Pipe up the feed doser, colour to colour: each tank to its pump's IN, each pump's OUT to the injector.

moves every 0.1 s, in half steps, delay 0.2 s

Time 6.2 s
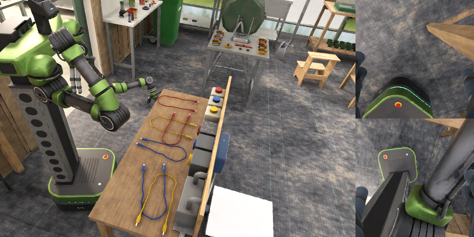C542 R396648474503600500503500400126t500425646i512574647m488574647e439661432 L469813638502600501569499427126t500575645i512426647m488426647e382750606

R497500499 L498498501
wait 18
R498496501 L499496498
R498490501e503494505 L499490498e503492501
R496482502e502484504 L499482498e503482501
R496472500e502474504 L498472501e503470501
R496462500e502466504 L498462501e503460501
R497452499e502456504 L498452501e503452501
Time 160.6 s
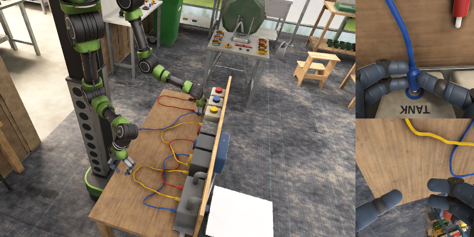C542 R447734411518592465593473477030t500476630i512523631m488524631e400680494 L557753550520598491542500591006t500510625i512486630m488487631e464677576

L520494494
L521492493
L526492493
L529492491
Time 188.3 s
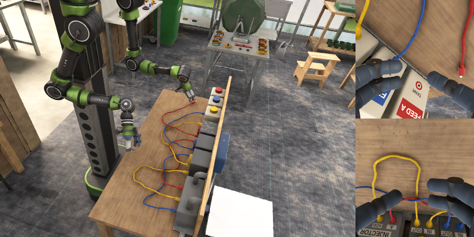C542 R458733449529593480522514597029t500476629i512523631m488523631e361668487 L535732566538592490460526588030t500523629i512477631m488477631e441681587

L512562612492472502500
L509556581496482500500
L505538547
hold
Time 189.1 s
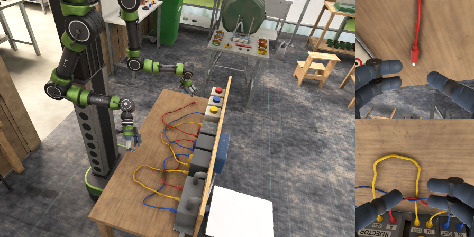C542 R458733449529593480522514597029t500476629i512523631m488523631e361668487 L538744593538592494441529575030t500523629i512477631m488477631e442681588

L519536501
L530556500
L534568500499498498500
L531568495
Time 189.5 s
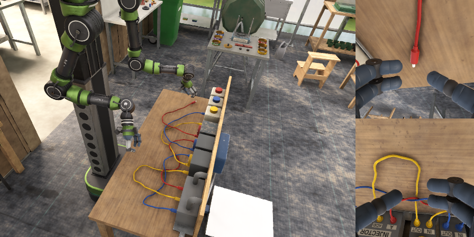C542 R457733449529593480522514597029t500476629i512523631m488523631e361668487 L541749593538592494440529574030t500523629i512477631m488477631e445681588

L523562492
L513546491
L508532494t500496501i500504500m500504500
L502522495i500505500m500505500
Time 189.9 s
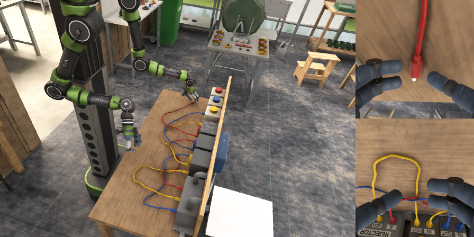C542 R458733449529593480522514597029t500476629i512523631m488523631e361668487 L546761592538592494439530574029t500523629i512477631m488477631e452680587

L501514497t500495500i500505500m500505500
L499514498t500496501i500505500m500505500
L499514498t500497501i500505500m500505500
L499516498t500497502i500505500m500505500
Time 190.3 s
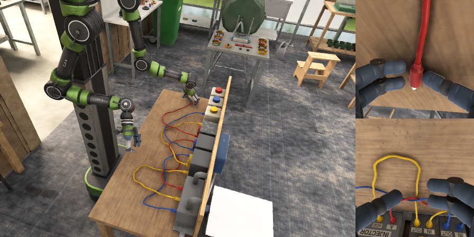C542 R457733449529593480522514597029t500476629i512523631m488523631e361668487 L546762591538592495440529574016t500516628i512482631m488483631e454680587

L499516498t500498502i500505500m500505500
Lt500500501i500503498m500503498
Lt500493496i500510494m500510494
Lt500485490i500516490m500517490
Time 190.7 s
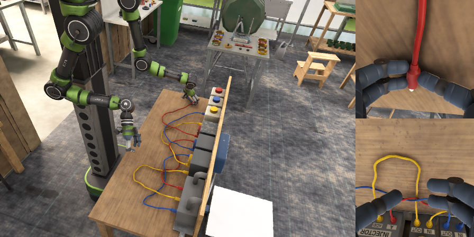C542 R457733449529593480522514597029t500476629i512523631m488523631e361668487 L546763591539592495440530574010t500511627i512485631m488485631e454680587

Lt500484488i500517489m500518489
Lt500485490i500517490
Lt500486492i500518490
hold
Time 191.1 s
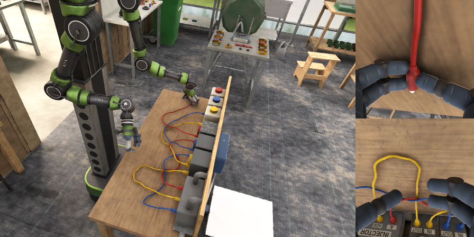C542 R457733449529593480522514597029t500476629i512523631m488523631e361668487 L546764591539592494440530574007t500509623i512486629m488486630e454680587

Lt500487493
L496492500501502502500
L495462503503504501500
L496434500509520500500
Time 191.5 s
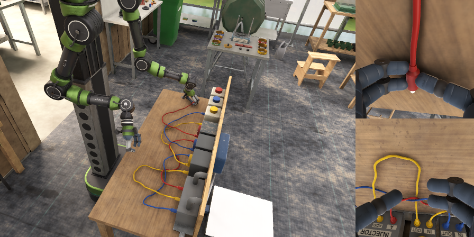C542 R457733449529593480522514597029t500476629i512523631m488523631e361668487 L546764591539592494440530574007t500510624i512486630m488486630e454680587

L499416494518542500500i500514492m500515492
L500420484526562502500t500489494i500512494m500513493
L507432476529574503500t500487492i500514492m500514492
L520456469529580503500
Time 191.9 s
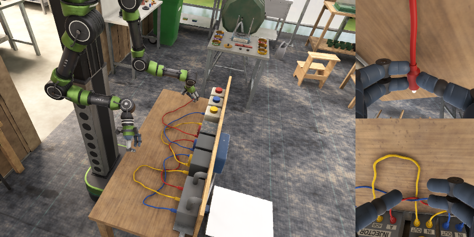C542 R458733449529593480522514597029t500476629i512523631m488523631e361668487 L546752590537593495456523587007t500510625i512487630m488487631e449681587

L533482464528582506500t500489494i500513493m500513493
L543506461524582507500
L549522460521582509500
L551530464516570509500
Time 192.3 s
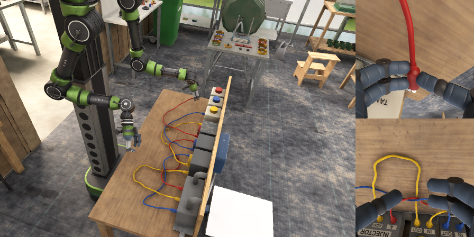C542 R457733449529593480522514597029t500476629i512523631m488523631e361668487 L551747584531595493500507600007t500510625i512487631m488487631e450681586

L554530469511550508500t500487491i500514491m500514491
L544522476506528503500t500485490i500516490m500516490
L526512486t500483488i500518489m500518489
Lt500484489i500517489m500517489
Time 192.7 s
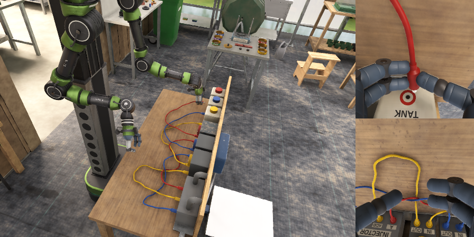C542 R458733449529593480522514597029t500476629i512523631m488523631e361668487 L559752579524597492532500595006t500510625i512487631m488487631e458679584

Lt500487493i500514492m500514492
Lt500488494i500513493m500513493
Lm500513492
Lt500488493
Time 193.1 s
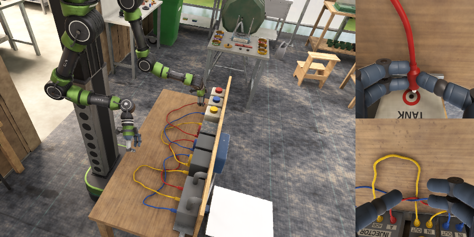C542 R458733449529593480522514597029t500476629i512523631m488523631e361668487 L561753578524597492534500594006t500510626i512487631m488487631e460679584

L502498499499504503500
L505496497500508504500
L507496496500510504500
L508496494502508504500
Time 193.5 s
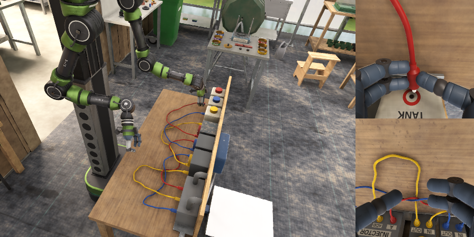C542 R458733449529594480522514597029t500476629i512523631m488523631e361668487 L561753578523597491536500593006t500510626i512487631m488487631e460679584

L509496495
L511496494
L510498497
L510498497
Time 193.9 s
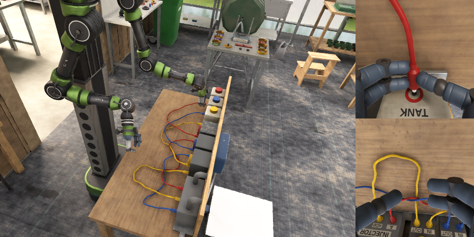C542 R458733449529593480522514597029t500476629i512523631m488523631e361668487 L563753577521597491539500592006t500510626i512487631m488487631e463678583

L510498497
L512498496
L512498496
L514496497t500486491i500516491m500516491
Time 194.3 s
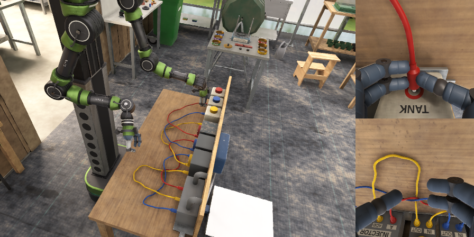C542 R458733449529593480522514597029t500476629i512523631m488523631e361668487 L565753576521597491539500592006t500510626i512486631m488487631e464677583

L516496496t500484489i500517489m500517489
L516496496t500482487i500519488m500519488
L518494495
L521494493
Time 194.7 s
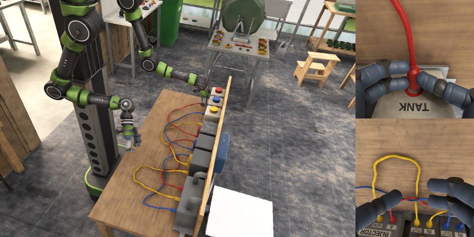C542 R457733449529593480522514597029t500476629i512523631m488523631e361668487 L566753576520598491539500592006t500510626i512487631m488487631e466677582

L523494492
L528492492
L528492492
L526492493
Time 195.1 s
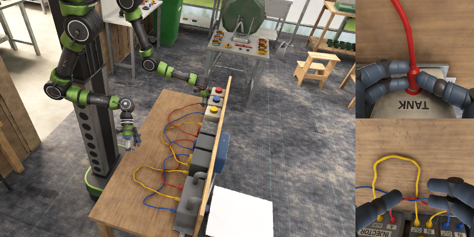C542 R457733449529593480522514597029t500476629i512523631m488523631e361668487 L567752576520598491539500592006t500510626i512487631m488487631e468676582

hold
L528492492
hold
hold
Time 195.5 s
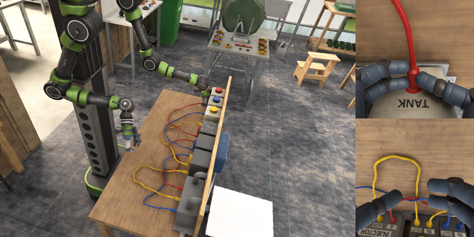C542 R457733449529593480522514597029t500476629i512523631m488523631e361668487 L567752576520598492539500592006t500509626i512486631m488486631e469676582

hold
L510496497
L494498501t500487491i500515491m500515491
L492500502t500495497i500506497m500505497
L494500501t500501500i500499500m500499500
L496498500t500502500i500498500m500498500
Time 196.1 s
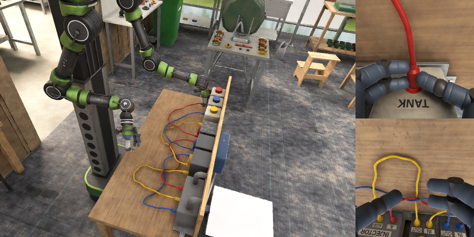C542 R457733449529593480522514597029t500476629i512523631m488523631e361668488 L567752576521597491539500592006t500510626i512487631m488487631e467677582

Lt500503500i500497500m500496500
L497496499t500504500i500496500m500496500
L496494500t500511502i500491499m500492499
L482480505t500512503i500493499
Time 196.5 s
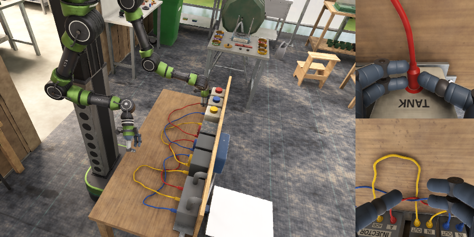C542 R458733449529594480522514597029t500476629i512523631m488523631e361668487 L567752576521597491539500592012t500513626i512484632m488484632e466677582

L463464511t500508502i500496499
L433448520502500490500
L410436527504500482500t500500501
L390432532507498476500t500500501
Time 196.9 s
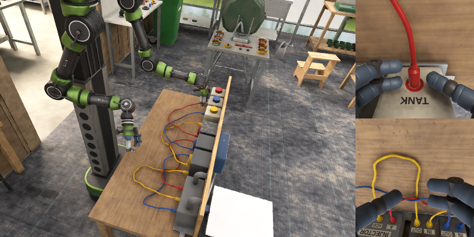C542 R458734449529594480522514597029t500476629i512523631m488523631e361668487 L564749577521597491539500592030t500524629i512477631m488477631e459679584

L382428534509498475500t500505501i500495500m500495500
L380426534508498480500t500513506i500487506m500487506
L384426533507498487500t500515509i500487508m500487508
L388426532505498493500t500511508i500489508m500489508
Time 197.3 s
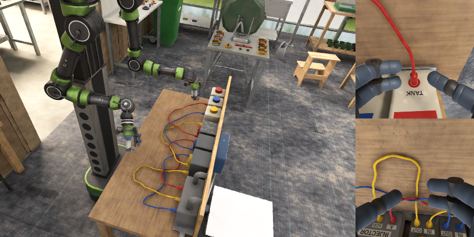C542 R457733449529593480522514597029t500476629i512523631m488523631e361668487 L546737582534594495538491592035t500527630i512474631m488474631e434681589

L394430531506500494500
L410442527
L432456521504500498500
L459474513
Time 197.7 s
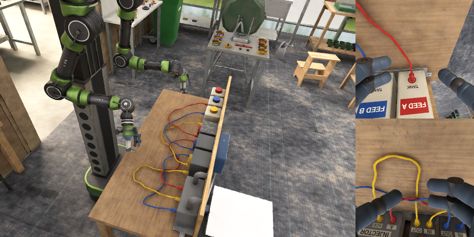C542 R457733449529593480522514597029t500476629i512523631m488523631e361668487 L528725587538592499536486592062t500540639i512461640m488461640e415678595

hold
hold
hold
L500500500
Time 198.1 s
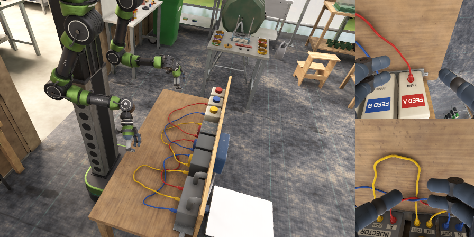C542 R457733449529593480522514597029t500476629i512523631m488523631e361668487 L521721589539592499536485592063t500540639i512461640m488461640e410676596

hold
hold
hold
hold
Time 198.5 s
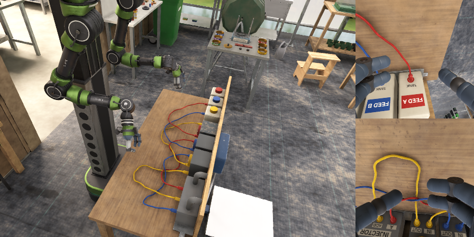C542 R457733449529593480522514597029t500476629i512523631m488523631e361668487 L521721589539592500536485592063t500540639i512461640m488461640e410676596

hold
hold
hold
hold
